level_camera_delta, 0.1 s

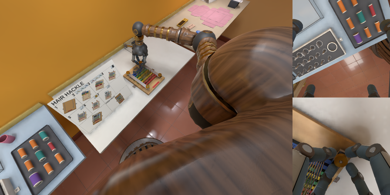R -49 701 745, 0 100 0, 82 0 57, 33, tips 0 -27 178, 26 -2 178, 3 26 178, -27 1 178. L -725 430 -100, 0 100 0, 44 0 90, 195, tips 0 110 179, 110 0 179, 0 -110 179, -110 0 179. Base. Camera 766, 0 88 48, 100 0 0

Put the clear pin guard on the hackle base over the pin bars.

R500500500500500500504t500499501i502502501m498502501r498499501 L500500500 B500500500
